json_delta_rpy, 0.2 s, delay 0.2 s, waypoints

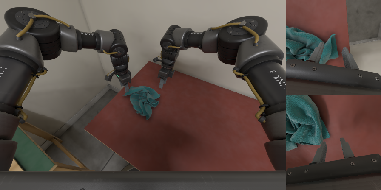R 608 -125 71, -11 7 -99, 85 -51 -13, 39. L 583 112 71, 0 0 -100, 83 55 0, 51. Base. Head 0 52. Camera 126 0 578, 62 0 -79, 0 -100 0

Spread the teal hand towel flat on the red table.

{"right": {"position": {"x": -5.0, "y": 10.0, "z": -20.0}, "rotation": {"roll": -0.1, "pitch": -1.3, "yaw": 5.7}, "grip": 0.32}, "left": {"position": {"x": 0.0, "y": 0.0, "z": -20.0}, "grip": 0.42}, "base": {"forward": 0.5, "left": 0.0, "turn_left": 0.0}, "head": {"pan": 0.2, "tilt": 0.0}}
